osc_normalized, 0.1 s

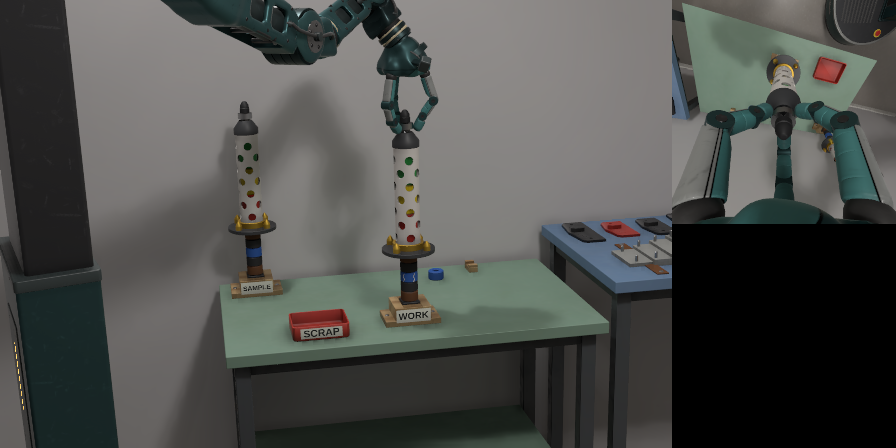R 589 326 394, 0 0 -100, -86 51 1, 31, tips 0 -24 153, 21 12 153, -20 12 153. Base. Camera -251 -1392 721, 36 90 -26, 92 -38 -4

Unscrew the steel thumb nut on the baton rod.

[0.001, 0.003, 0.001, 0.000, 0.000, -0.127, 0.73, 0.000, 0.026, -0.007, -0.034, -0.021, -0.014, 0.035, -0.024, -0.019, 0.000, 0.000, 0.000]
